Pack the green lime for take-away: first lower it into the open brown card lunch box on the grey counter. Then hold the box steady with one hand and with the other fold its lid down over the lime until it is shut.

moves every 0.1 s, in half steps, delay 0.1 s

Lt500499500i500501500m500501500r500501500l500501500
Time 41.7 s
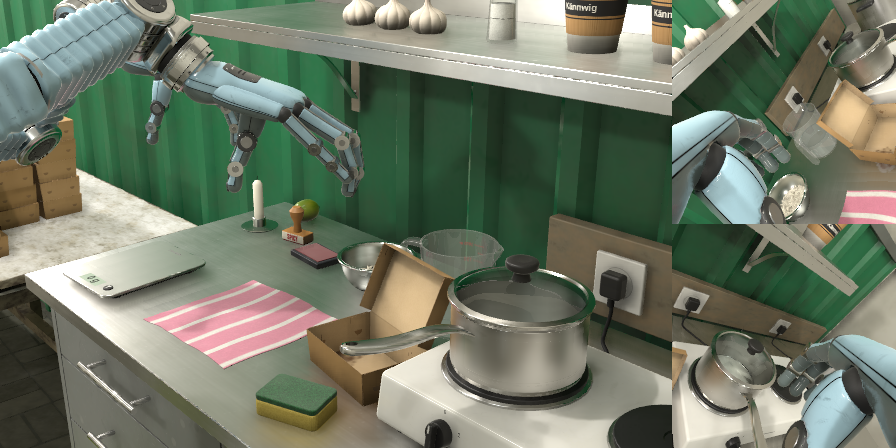C520 R486573484500600500600500492108t516523626i525655627m507655627r489656622l472656603e412543421 L443581573500600500400500508108t516477626i525345627m506345627r489344622l472344603e364587611

L504506513500494498500t500492502i500512500m500512500r500512500l500507503
L507516534501484496500t500490502l500511503
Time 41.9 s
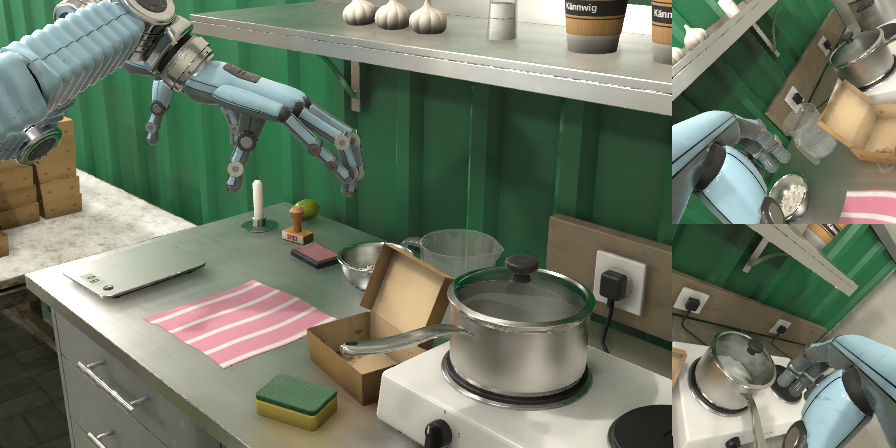C520 R486573484500600500600500492108t516523626i525655627m507655627r489656622l472656603e412543421 L444581574500600500400500508108t516476626i525346627m506346627r489345622l472346604e364587611

R498500500 L513524556501474494500t500489500i500512500m500512500r500512500l500514502
L517530569502466492500t500489499i500512500m500512500r500512500l500512500
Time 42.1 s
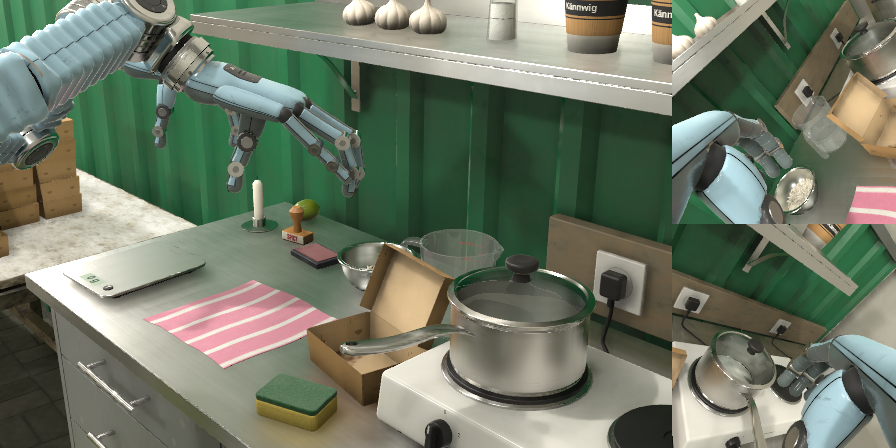C520 R486573484500600500600500492108t516523626i525655627m507655627r489656622l472656603e412543421 L445584580503600500400503498094t516468628i525357627m506357627r489356622l472357607e361591611

L518532575502464492500t500489499i500512500m500512500r500512500l500511499
L520534575502464492500i500511500m500511500r500510500l500504499
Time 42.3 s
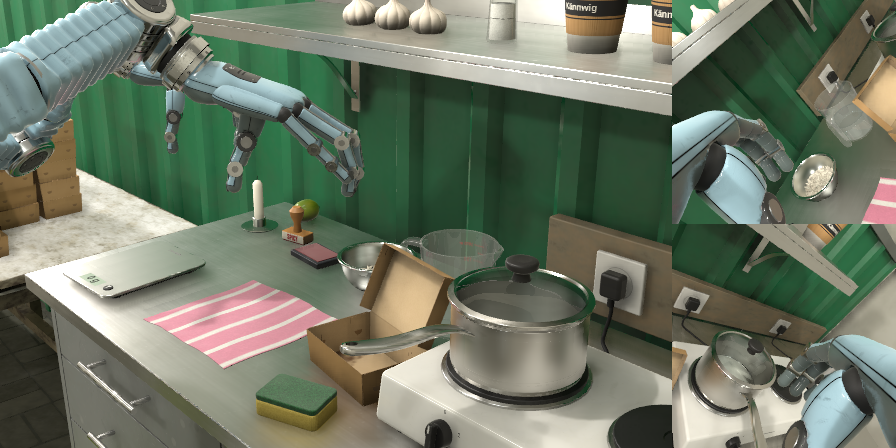C520 R486573484500600500600500492108t516523626i525655627m507655627r489656622l472656603e412543421 L447588589506600501401506484081t516463629i525365627m506365627r489365622l472364607e359594611

L520534575502462492500t500493499i500505500m500505500l500503500
L520536575502462492500t500495500i500503500m500503500l500501500
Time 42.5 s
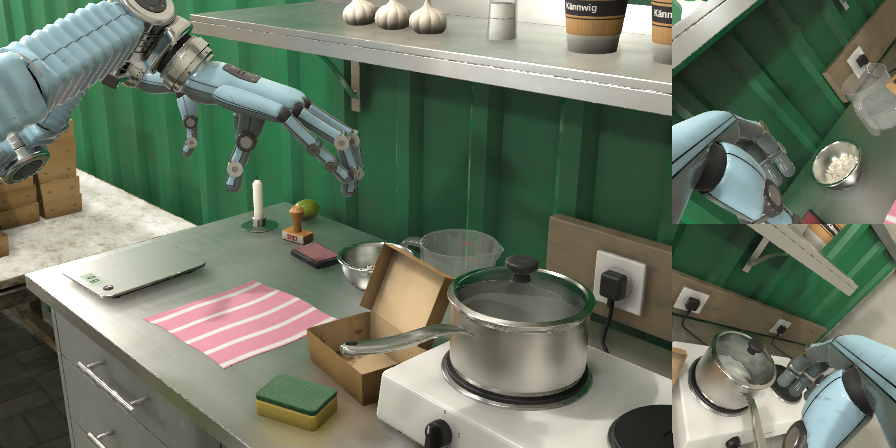C520 R486573484500600500600500492108t516523626i525655627m507655627r489656622l472656603e412543421 L449591595508600502404508474071t516457628i525370627m506370627r489369622l472366606e358596610

L520534575502464490500t500495500i500501500r500501500
L520534575502464490500t500497500i500502500
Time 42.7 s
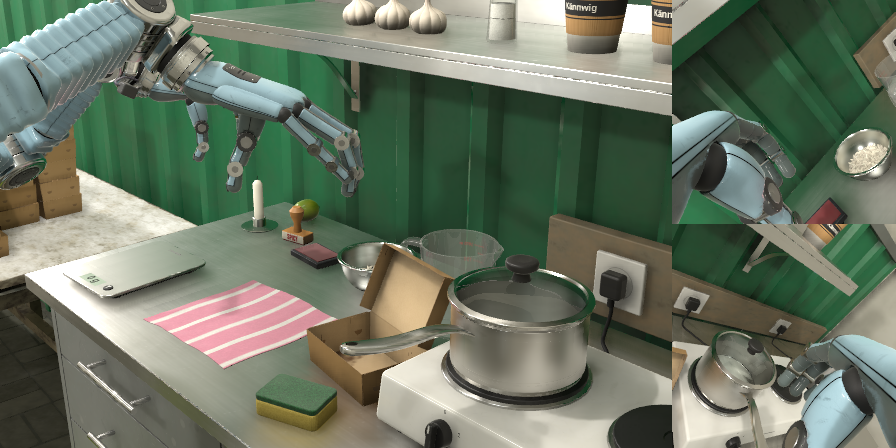C520 R486573484500600500600500492108t516523626i525655627m507655627r489656622l472656603e412543421 L452595605511599504410511458066t516454628i525371627m506371627r489370622l472367606e356599609

L520534575502462492500t500493501i500506500m500503500
L520534575502462492500t500499500i500499500m501500500
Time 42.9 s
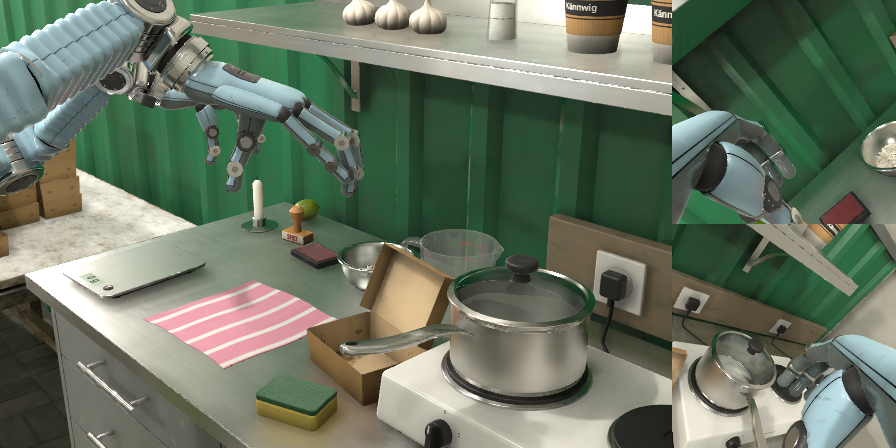C520 R486573484500600500600500492108t516523626i525655627m507655627r489656622l472656603e412543421 L454599614513599505417514446062t516451628i525373627m506372627r489370622l472367606e356601609

L520534575502464492500i500498500m500499500
L520534573502464490500
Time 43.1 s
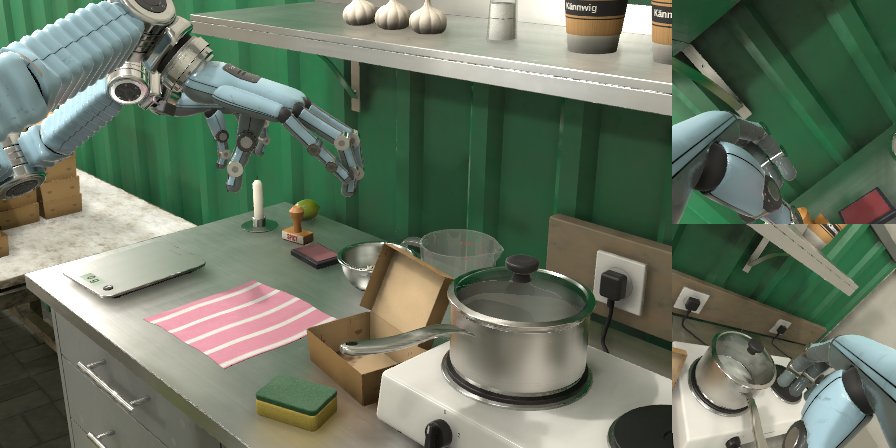C520 R486573484500600500600500492108t516523626i525655627m507655627r489656622l472656603e412543421 L456603622515599507426516435062t516450628i525372627m507372627r489370622l472367606e357603608

L520534573504462491500
L522534574504462493500
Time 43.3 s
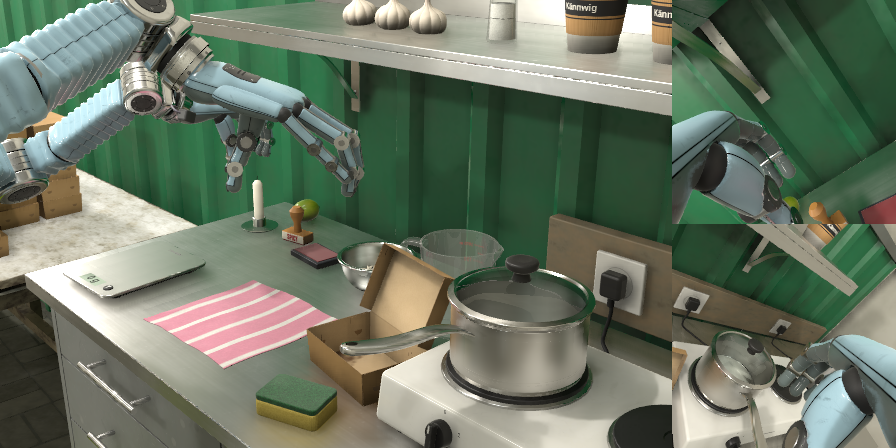C520 R486573484500600500600500492108t516523626i525655627m507655627r489656622l472656603e412543421 L458607630517598510436519426063t516451628i525371627m506371627r489370622l472367606e359605606

L522534574502464492500
L522534576502464490500
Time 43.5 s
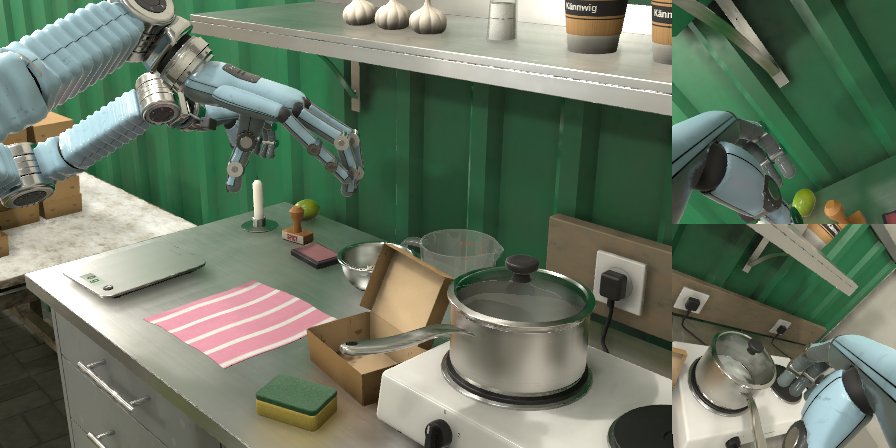C520 R486573484500600500600500492108t516523626i525655627m507655627r489656622l472656603e412543421 L461610639518598513447521418063t516451628i525371627m506371627r489370622l472367606e363607605

L520534575502462490500
L522532574502462490500e549500481
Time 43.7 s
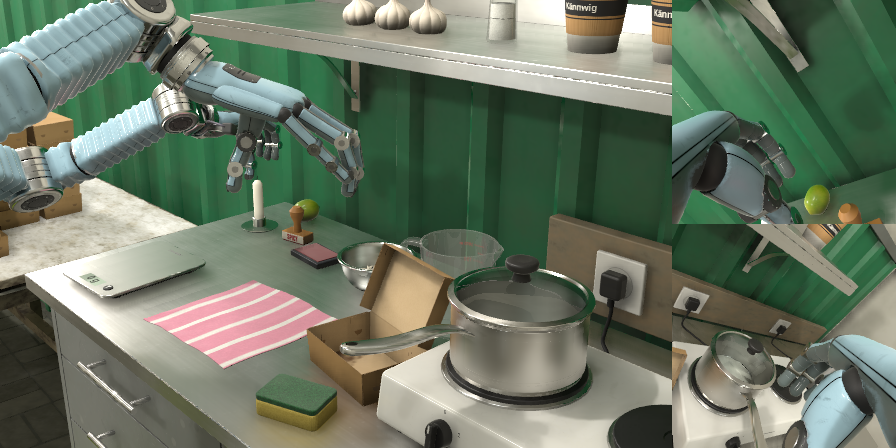C520 R486573484500600500600500492108t516523626i525655627m507655627r489656622l472656603e412543421 L463614647519597516460522411063t516451628i525371627m506371627r489370622l472367606e368608603

L522532574502464490500
L522534574504464493500
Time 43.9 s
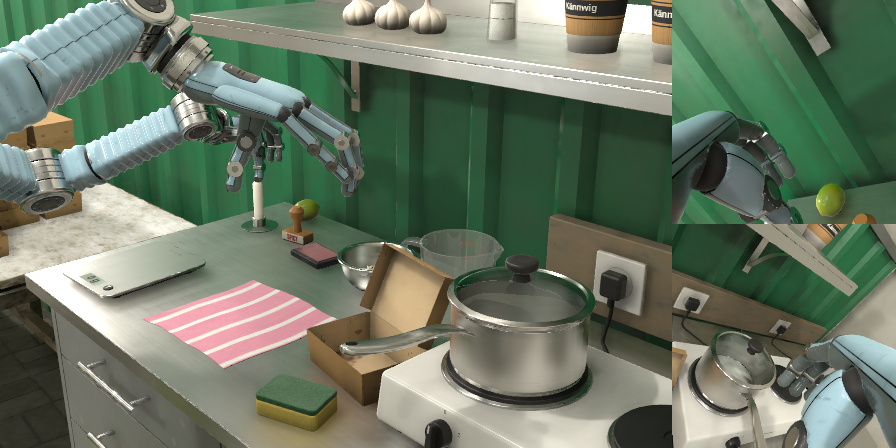C520 R486573484500600500600500492108t516523626i525655627m507655627r489656622l472656603e412543421 L465618656520596519473524407063t516451628i525371627m506371627r489370622l472367606e374607601

L522534574504464493500
L522532574502464490500
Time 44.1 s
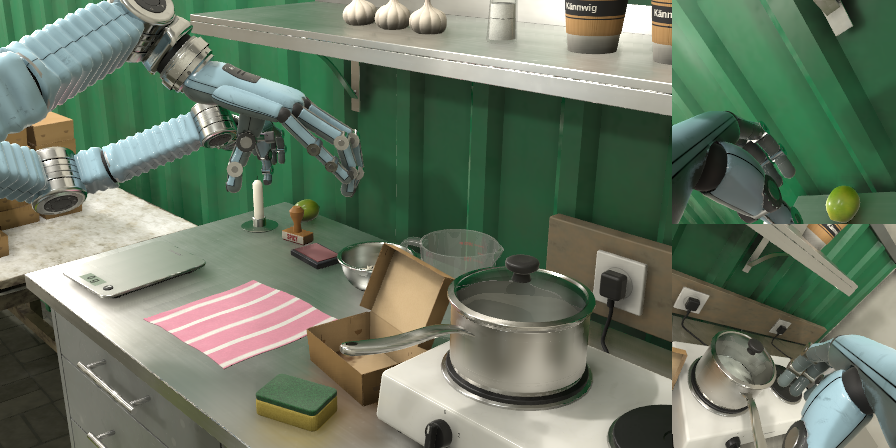C520 R486573484500600500600500492108t516523626i525655627m507655627r489656622l472656603e412543421 L467622664519596522487525404063t516451628i525371627m506371627r489370622l472367606e381606597

L520528565502468490500
L514520550504474493500
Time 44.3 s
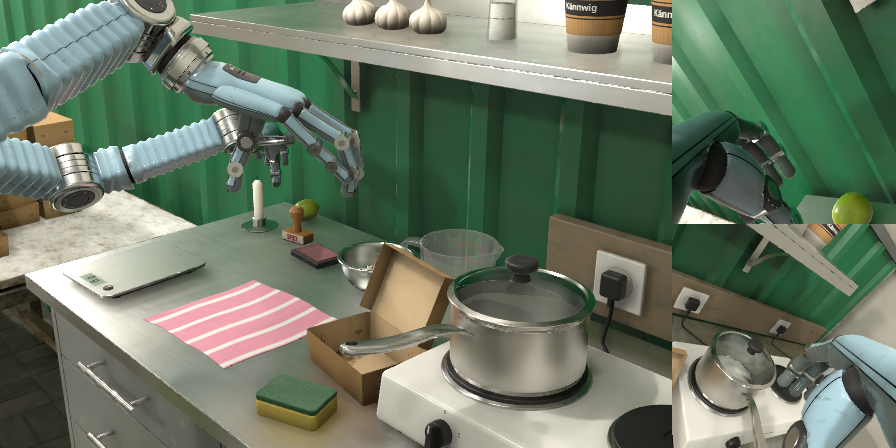C520 R486573484500600500600500492108t516523626i525655627m507655627r489656622l472656603e412543421 L469625672519595524499525403063t516451628i525371627m506371627r489370622l472367606e390602594

L509510528503484496500
L502502511
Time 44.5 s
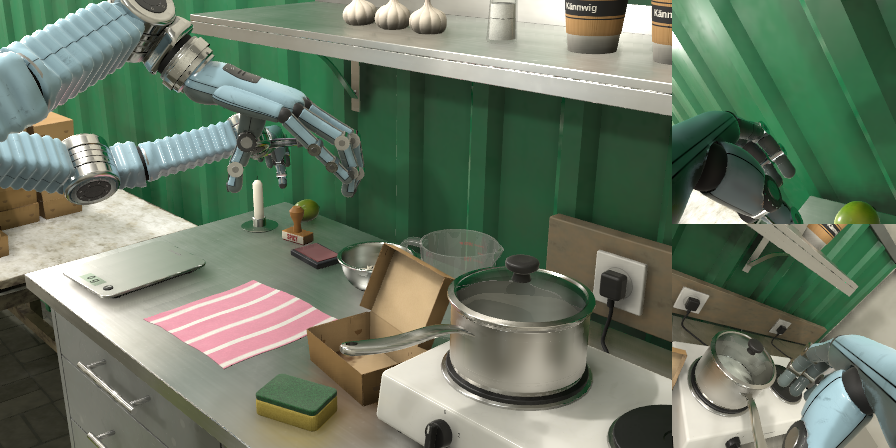C520 R486573484500600500600500492108t516523626i525655627m507655627r489656622l472656603e412543421 L470627675519595526505525403063t516451628i525371627m506371627r489370622l472367606e394600592

L500498502502498498500
hold
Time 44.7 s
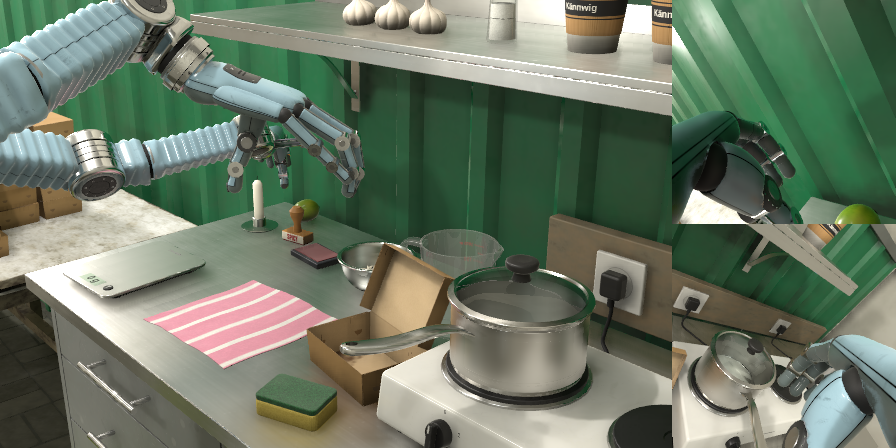C520 R486573484500600500600500492108t516523626i525655627m507655627r489656622l472656603e412543421 L470627676519595527507526404063t516451628i525371627m506371627r489370622l472367606e397598591

hold
Le496492507
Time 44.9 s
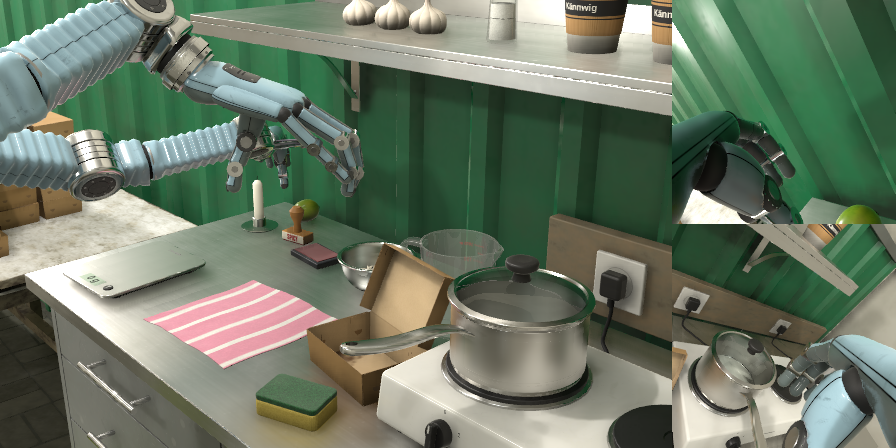C520 R486573484500600500600500492108t516523626i525655627m507655627r489656622l472656603e412543421 L470627676519594527507526404063t516451628i525371627m506371627r489370622l472367606e397598591

Le493484515
Le493480517
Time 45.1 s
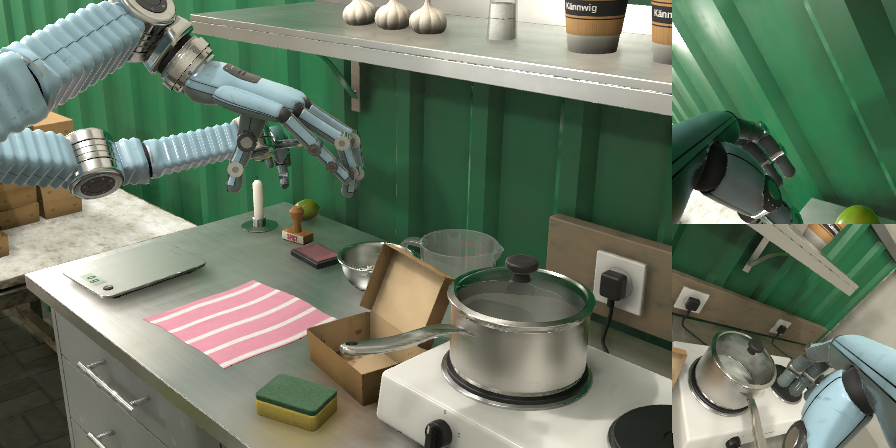C520 R486573484500600500600500492108t516523626i525655627m507655627r489656622l472656603e412543421 L471627676519594527507526404063t516451628i525371627m506371627r489370622l472367606e396597591

Le493478517
Le495476515
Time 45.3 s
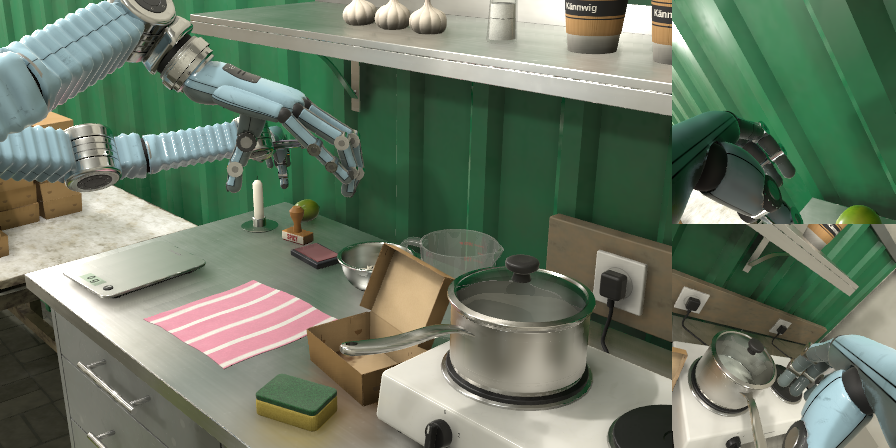C520 R486573484500600500600500492108t516523626i525655627m507655627r489656622l472656603e412543421 L470627676519594527507526404063t516451628i525371627m506371627r489370622l472367606e395594594

Le495474513
Le498474512
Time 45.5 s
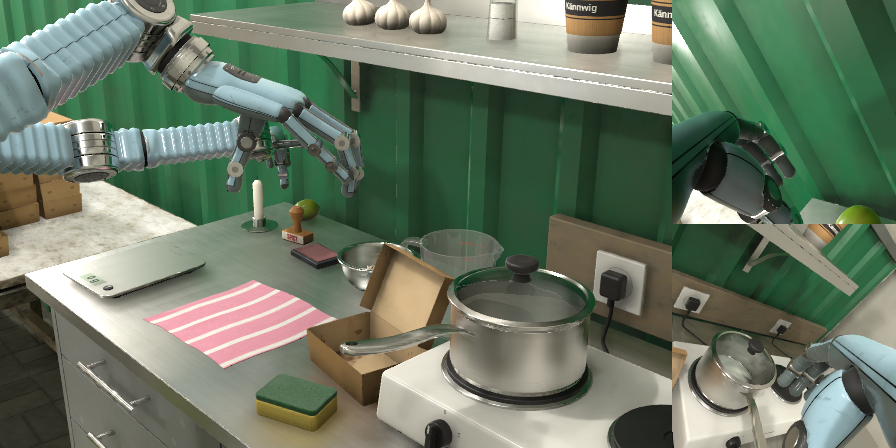C520 R486573484500600500600500492108t516523626i525655627m507655627r489656622l472656603e412543421 L471627676519594527507526404063t516451628i525371627m506371627r489370622l472367606e394591595

Le498474512
Le498474510
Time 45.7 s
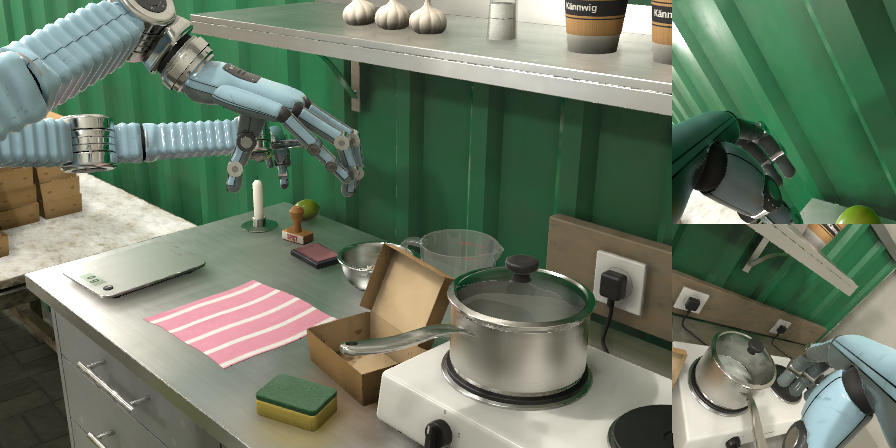C520 R486573484500600500600500492108t516523626i525655627m507655627r489656622l472656603e412543421 L471627676519594527507526404063t516451628i525371627m506371627r489370622l472367606e394588596

Le500470508
hold
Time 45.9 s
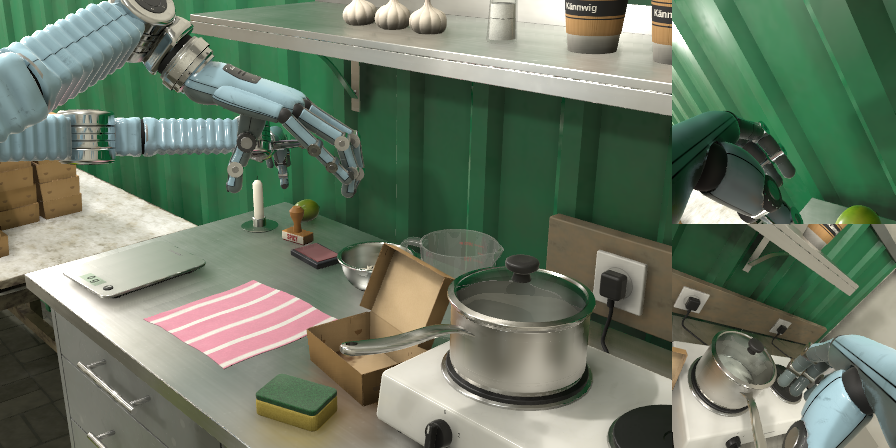C520 R486573484500600500600500492108t516523626i525655627m507655627r489656622l472656603e412543421 L471627676519594527507526404063t516451628i525371627m506371627r489370622l472367606e394587597

Le504476503
Le505470503
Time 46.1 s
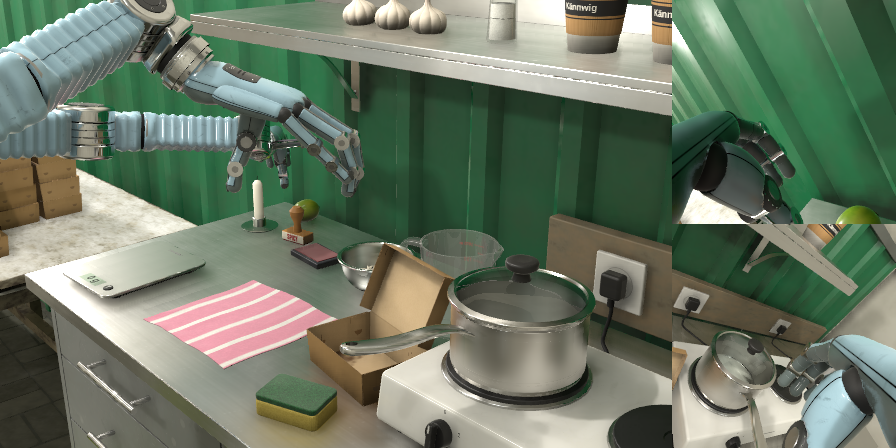C520 R486573484500600500600500492108t516523626i525655627m507655627r489656622l472656603e412543421 L471627675519594527507526404063t516451628i525371627m506371627r489370622l472367606e394585597

L498496502e502472502
L498498500e504484501
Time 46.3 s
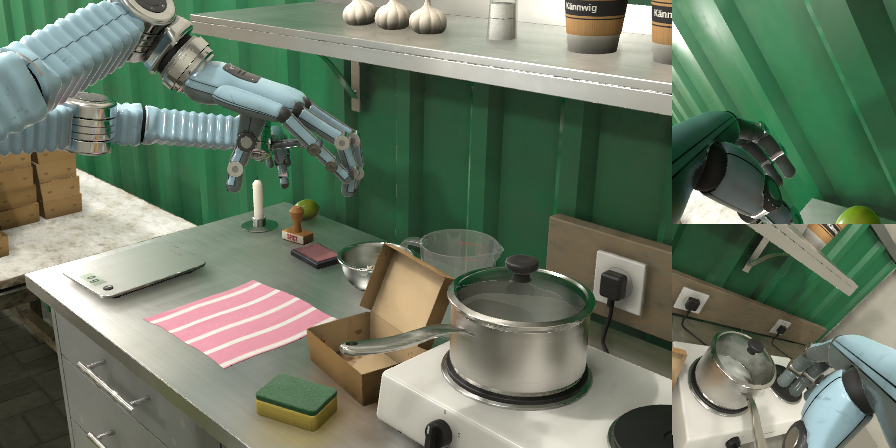C520 R486573484500600500600500492108t516523626i525655627m507655627r489656622l472656603e412543421 L471627676519594527507526404063t516451628i525371627m506371627r489370622l472367606e395580598

hold
hold
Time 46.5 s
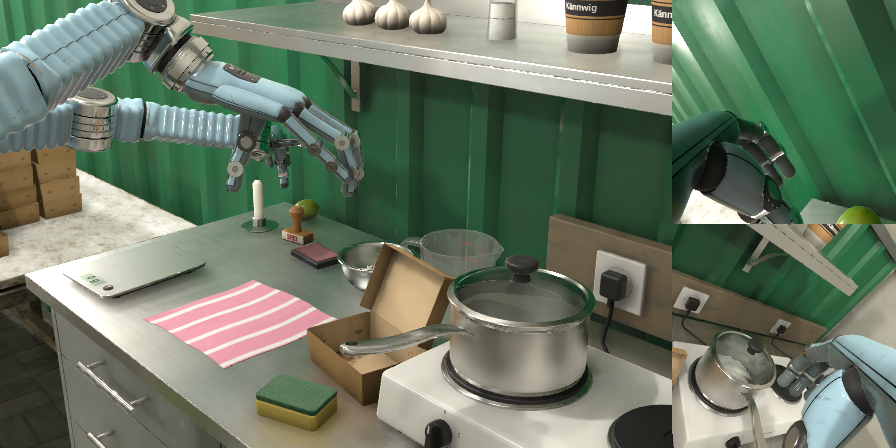C520 R486572484500600500600500492108t516523626i525655627m507655627r489656622l472656603e412543421 L470627676519594527507526404063t516451628i525371627m506371627r489370622l472367606e395579598

hold
hold
hold
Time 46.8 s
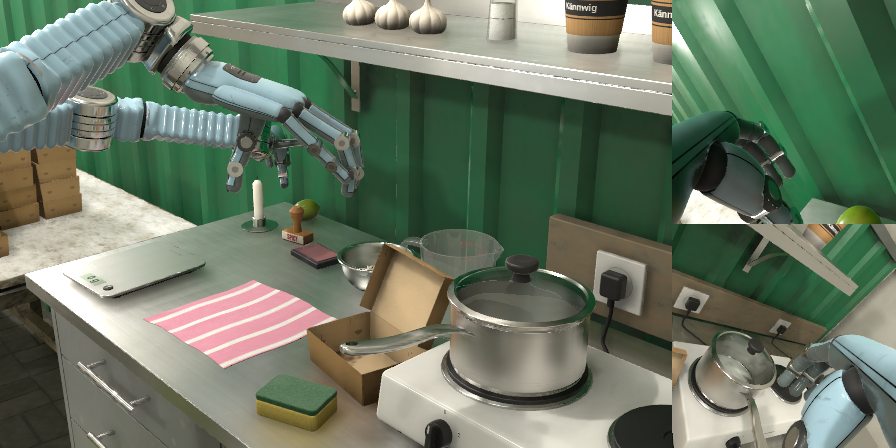C520 R486573484500600500600500492108t516523626i525655627m507655627r489656622l472656603e412543421 L470627676519594527507526404063t516451628i525371627m506371627r489370622l472367606e395579598

hold
R500498498e500504502 Le497502504
Re500506502 L498498500
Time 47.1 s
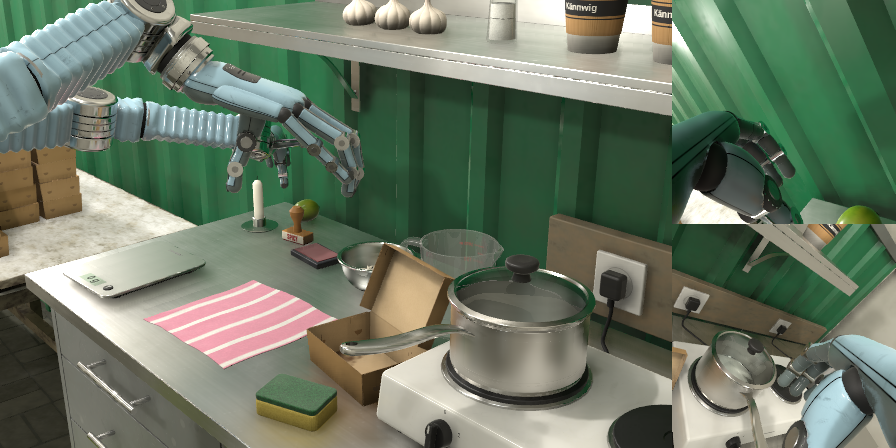C520 R486573484500600500600500492108t516523626i525655627m507655627r489656622l472656603e412543421 L470627676519594527507526404063t516451628i525371627m506371627r489370622l472367606e395579598

R498498500 L500496500
R498494500e502508502 Le497508505
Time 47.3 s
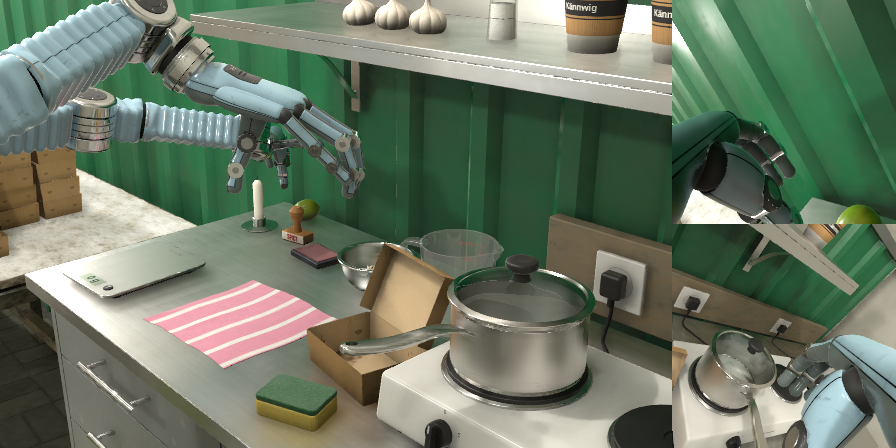C520 R486573484500600500600500492108t516523626i525655627m507655627r489656622l472656603e412544421 L470627676519594527507526404063t516451628i525371627m506371627r489370622l472367606e394580599

Re501514504 Le495512507
Re501516504 Le494514509
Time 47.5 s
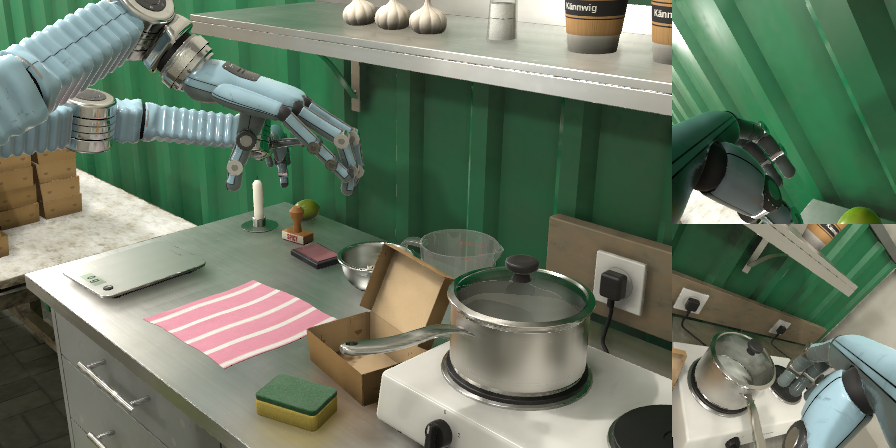C520 R486573483500600500600500492108t516523626i525655627m507655627r489656622l472656603e412545421 L470627676519594527507526404063t516451628i525371627m506371627r489370622l472367606e394581599

Re501514504 Le494510509
Re501516506 Le494514509
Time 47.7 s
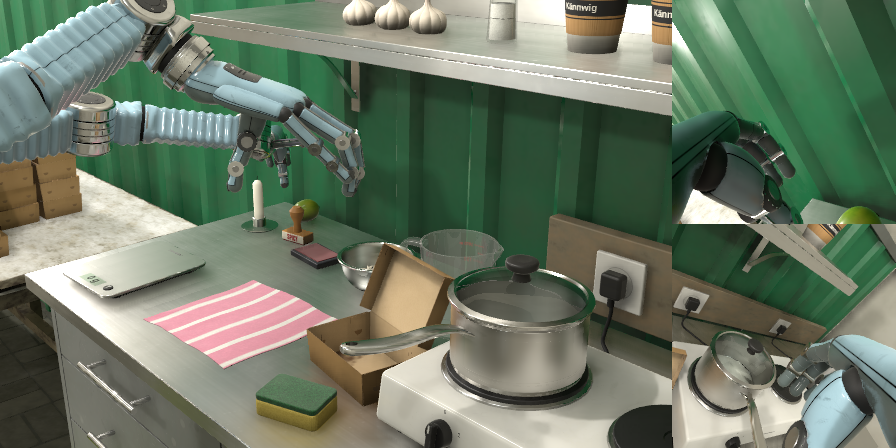C520 R486572484500600500600500492108t516523626i525655627m507655627r489656622l472656603e412546422 L471627676519594527507526404063t516451628i525371627m506371627r489370622l472367606e394582600

Re501518506 Le494516509
Re503518507 Le494516509
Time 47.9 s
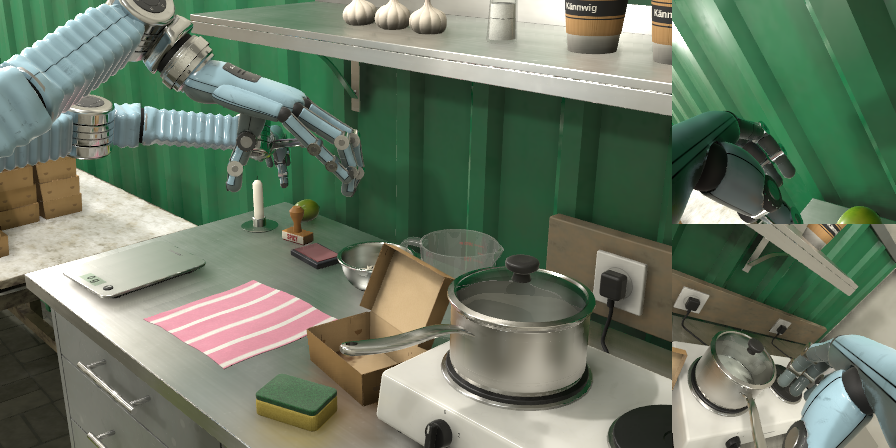C520 R486572484500600500600500492108t516523626i525655627m507655627r489656622l472656603e412548422 L471627676519594527507526404063t516451628i525371627m506371627r489370622l472367606e393583601

Re503520507 L498496500e495518507
R498496500e503518507 Le495516507
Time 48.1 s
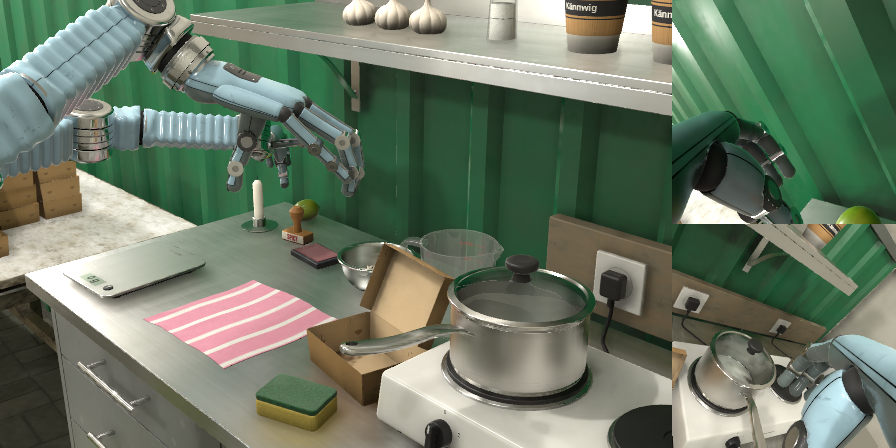C520 R486572483500600500600500492108t516523626i525655627m507655627r489656622l472656603e412550423 L471627676519594527507526404063t516451628i525371627m506371627r489370622l472367606e392585602

Re501518506 Le497516505
Re502518509 Le497518505
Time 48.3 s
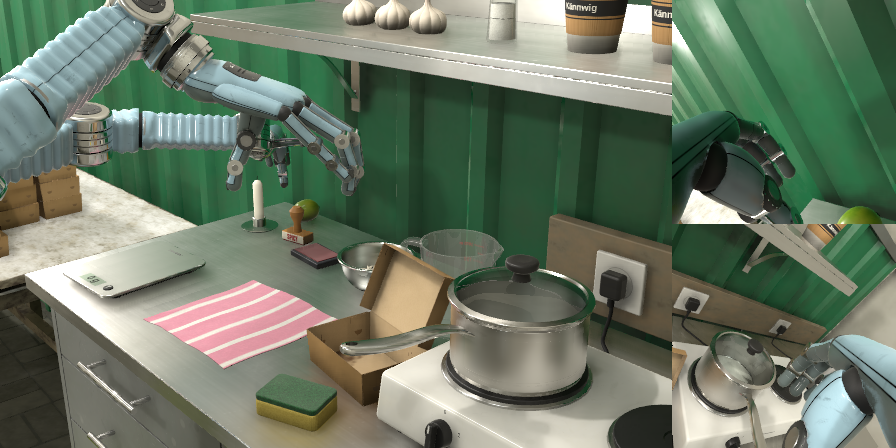C520 R486572484500600500600500492108t516523626i525655627m507655627r489656622l472656603e413553424 L470626676519594527507526404063t516451628i525371627m506371627r489370622l472367606e392588603

Re502518509 Le499518504
Re502518509 Le499518504
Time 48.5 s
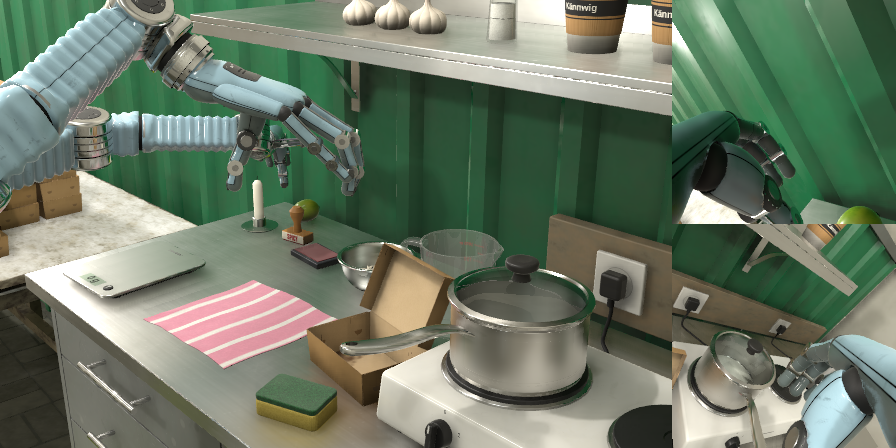C520 R486572484500600500600500492108t516523626i525655627m507655627r489656622l472656603e413555425 L470626676519594527507526404063t516451628i525371627m506371627r489370622l472367606e391590603

Re502518509 Le499518504
Re502518509 Le499518504
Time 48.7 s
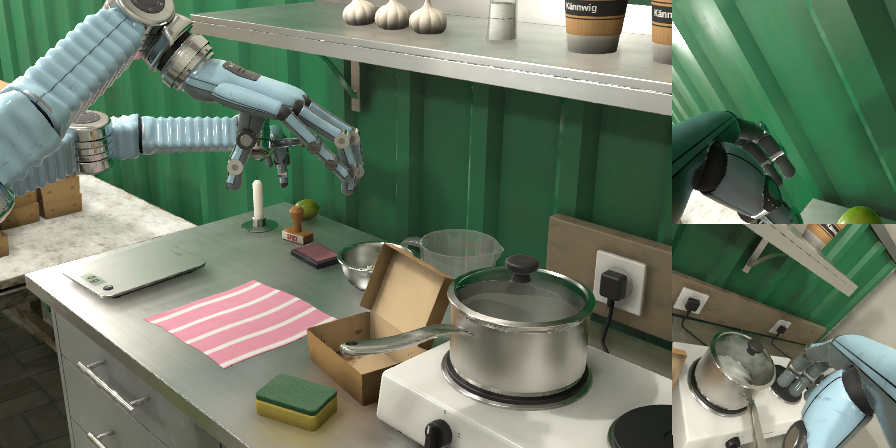C520 R486572484500600500600500492108t516523626i525655627m507655627r489656622l472656603e413557426 L470626676519594527507526404063t516451628i525371627m506371627r489370622l472367606e391592604

Re502518509 Le500520502
Re502518509 Le500520502
